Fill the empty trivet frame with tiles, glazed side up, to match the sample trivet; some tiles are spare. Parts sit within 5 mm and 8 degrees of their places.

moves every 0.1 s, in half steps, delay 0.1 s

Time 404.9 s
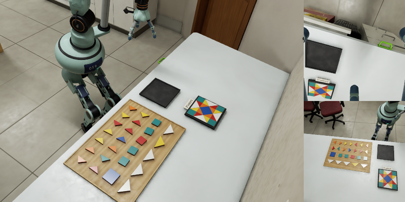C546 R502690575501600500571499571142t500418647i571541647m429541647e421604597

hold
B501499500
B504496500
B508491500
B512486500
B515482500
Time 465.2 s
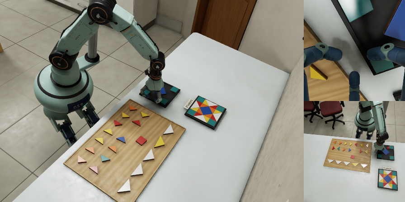C546 R523744497500600501600500498042t500471632i525515632m475514633e461622502

R484500372500520500500
R482500371499520502500
R482500371497518501500
R482500371498518499500
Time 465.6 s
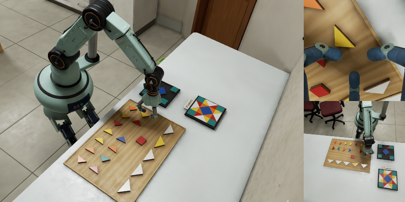C546 R519744469500600501599500484042t500471632i525515632m475514633e459624491

R482500371498518499500
R482502371497518501500
R482500371497520501500
R484500372497520501500
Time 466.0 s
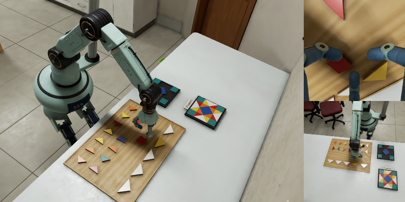C546 R515744440500600501596500470042t500471632i525515632m475514633e458629480

R484502372498518499500
R482508371498518499500
R483512376498518499500
R485514387498520499500
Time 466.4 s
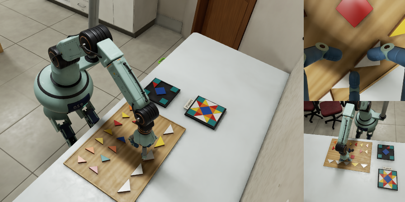C546 R512744412500600501590500457042t500471632i525515632m475514633e459638467

R487514405497518501500
R489516432497516501500
R495516457498512499500
R498510478
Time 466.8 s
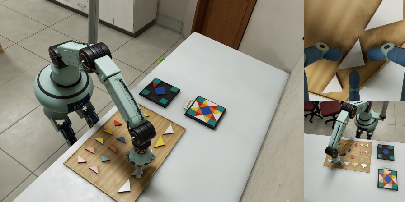C546 R509748394500600501584501446042t500471632i525515632m475514633e459651456

hold
hold
hold
R503510499t500502499i498499499m502499499
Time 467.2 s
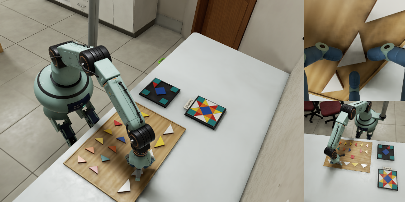C546 R509748392500600500583500445042t500471632i525515632m475514633e459653455

R503518499t500505499i495497498m505497498
R503520499t500502500i499499500m501499500
R500516500t500503499i496498498m504498498
Rt500499500i499500500m501500500
